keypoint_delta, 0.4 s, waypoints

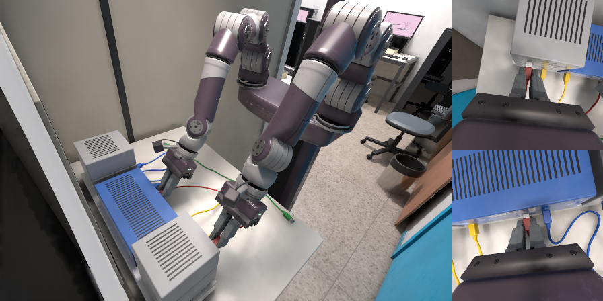R -131 515 440, -41 84 -37, -66 0 75, 13. L 34 450 259, -38 86 -35, -67 1 74, 13. Base. Camera 1377, 7 61 79, 99 -11 0

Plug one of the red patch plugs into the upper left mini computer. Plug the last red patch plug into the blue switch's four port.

R491500492490501510508500491 L492500491506499492488499511 B500500500
